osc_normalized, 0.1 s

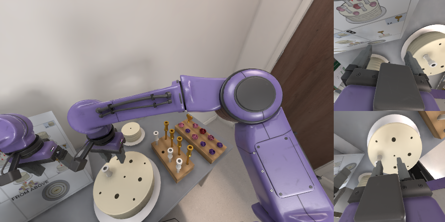R 375 122 201, 1 1 -100, -27 -96 -1, 42. L 400 339 172, 0 0 -100, 0 -100 0, 94. Base. Camera 134 -18 592, 76 -17 -63, -21 -98 0

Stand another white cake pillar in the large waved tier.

[0.013, -0.139, 0.012, 0.000, 0.000, 0.000, 0.11, 0.000, 0.000, 0.000, 0.000, 0.000, 0.000, -1.00, 0.000, 0.000, 0.000]
